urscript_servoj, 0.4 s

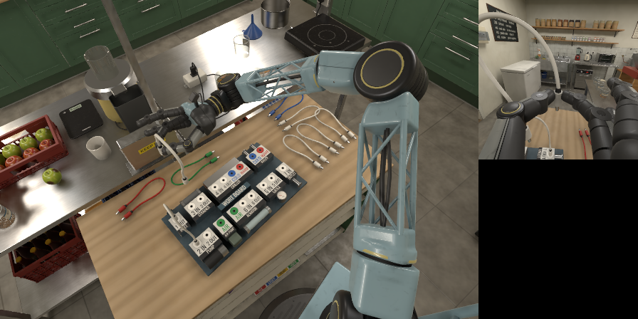R joints 64 59 56 95 39 72 -32, 717 -60 428, 11 99 -7, 99 -11 0, 9, tips 0 -17 175, 30 95 176, 0 14 177, -30 103 173. Torso joints 654. Base. Camera 194 151 1087, 40 -38 -83, -76 -65 -7
servoj([1.1235, 1.0376, 0.9855, 1.6604, 0.6778, 1.2652, -0.5542])
rq_move(241)
set_thumb([0.000, -0.017, 0.175])
set_index([0.030, 0.095, 0.176])
set_middle([0.000, 0.014, 0.177])
set_ring([-0.030, 0.103, 0.173])
set_torso([0.654])
set_base([0.000, 0.000, 0.0000])

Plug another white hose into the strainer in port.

servoj([1.0778, 1.2108, 0.8994, 1.6227, 0.6058, 1.2316, -0.6708])
rq_move(255)
set_thumb([0.000, 0.013, 0.158])
set_middle([0.000, -0.030, 0.148])
set_base([0.000, 0.000, 0.0001])
